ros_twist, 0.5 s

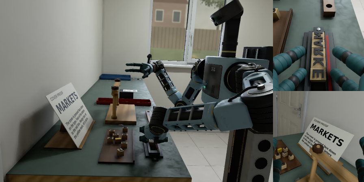R 453 -279 283, 67 74 -7, 74 -65 19, 112, tips 19 -66 131, 19 66 131, -19 66 131, -19 -66 131. L 384 115 47, 0 -79 -61, -100 0 0, 37, tips 19 27 131, 19 -26 131, -19 -26 131, -19 26 131. Base. Camera 496 932 403, -4 -98 -19, -100 3 5

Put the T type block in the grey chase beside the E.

right_twist: {linear: {x: 0.000, y: 0.000, z: 0.000}, angular: {x: 0.00, y: 0.00, z: 0.00}}
right_gripper: {position: 0.112}
right_thumb: {thumb_x: 0.000, thumb_y: 0.000, thumb_z: 0.000}
right_index: {index_x: 0.000, index_y: 0.000, index_z: 0.000}
right_middle: {middle_x: 0.000, middle_y: 0.000, middle_z: 0.000}
right_ring: {ring_x: 0.000, ring_y: 0.000, ring_z: 0.000}
left_twist: {linear: {x: 0.052, y: 0.013, z: 0.096}, angular: {x: 0.00, y: 0.01, z: 0.40}}
left_gripper: {position: 0.028}
left_thumb: {thumb_x: 0.000, thumb_y: -0.010, thumb_z: -0.002}
left_index: {index_x: 0.000, index_y: 0.014, index_z: -0.002}
left_middle: {middle_x: 0.000, middle_y: 0.012, middle_z: -0.002}
left_ring: {ring_x: 0.000, ring_y: -0.012, ring_z: -0.002}
cmd_vel: {linear: {x: 0.000, y: 0.000}, angular: {z: 0.000}}
